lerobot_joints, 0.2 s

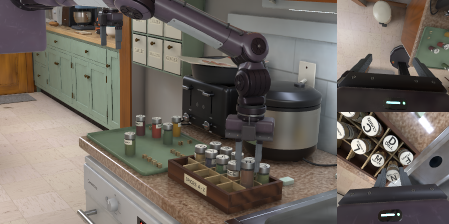R joints 91 69 -125 55 -61 19 38, 428 -631 96, 0 0 -100, 67 -74 0, 33. L joints 124 41 -127 98 -74 23 142, 510 240 291, 0 0 -100, 0 -100 0, 110. Torso joints 930. Base. Camera -370 -1468 527, 54 80 -25, 83 -55 1
{"right_j1.pos": 90.8, "right_j2.pos": 69.3, "right_j3.pos": -124.6, "right_j4.pos": 54.9, "right_j5.pos": -61.3, "right_j6.pos": 18.7, "right_j7.pos": 37.9, "right_grip.pos": 30, "left_j1.pos": 124.3, "left_j2.pos": 40.8, "left_j3.pos": -126.6, "left_j4.pos": 97.6, "left_j5.pos": -74.0, "left_j6.pos": 23.3, "left_j7.pos": 141.8, "left_grip.pos": 100, "t1.pos": 930.1, "forward.pos": 0.0, "left.pos": 0.0, "turn_left.pos": 0.0}

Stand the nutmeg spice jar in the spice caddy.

{"right_j1.pos": 88.1, "right_j2.pos": 68.7, "right_j3.pos": -124.1, "right_j4.pos": 54.2, "right_j5.pos": -58.8, "right_j6.pos": 19.1, "right_j7.pos": 38.9, "right_grip.pos": 20, "left_j1.pos": 124.4, "left_j2.pos": 41.0, "left_j3.pos": -126.7, "left_j4.pos": 97.8, "left_j5.pos": -74.0, "left_j6.pos": 23.2, "left_j7.pos": 141.9, "left_grip.pos": 100, "t1.pos": 930.2, "forward.pos": 0.1, "left.pos": -0.1, "turn_left.pos": 0.0}
